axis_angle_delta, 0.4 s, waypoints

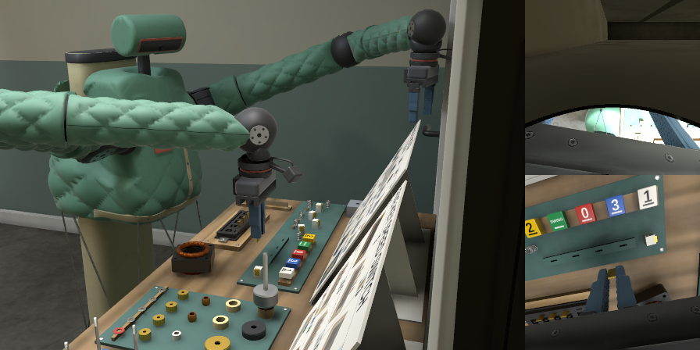R 706 -370 70, 0 3 -100, 23 -97 -2, 11. L 881 125 246, 0 0 -100, 0 -100 0, 110. Camera 1260 -1221 491, -51 81 -29, 85 53 -1

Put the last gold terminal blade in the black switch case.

right position: -8.1 5.4 0.1; rotation: 0.97 0.24 0.00 4.5; gripper: 0.8
left position: 0.0 0.0 0.0; rotation: 0.89 0.14 -0.43 0.1
